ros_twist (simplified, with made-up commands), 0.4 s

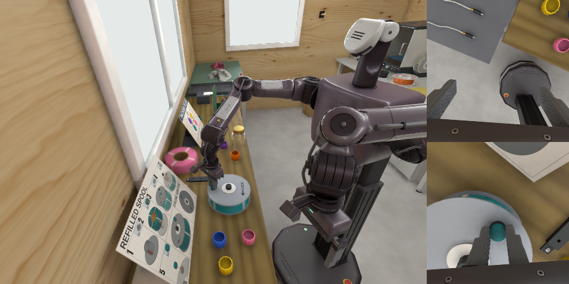R 571 -172 945, 0 0 -100, 39 -92 1, 20. L 468 322 1193, 0 0 -100, 0 -100 0, 110. Base. Camera 749 552 1675, -22 -81 -55, -95 30 -7

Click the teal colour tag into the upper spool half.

right_twist: {linear: {x: 0.008, y: 0.008, z: 0.038}, angular: {x: 0.00, y: 0.00, z: 0.00}}
right_gripper: {position: 0.009}
left_twist: {linear: {x: 0.003, y: -0.001, z: -0.001}, angular: {x: 0.00, y: 0.00, z: 0.00}}
left_gripper: {position: 0.110}
cmd_vel: {linear: {x: 0.000, y: 0.000}, angular: {z: 0.000}}
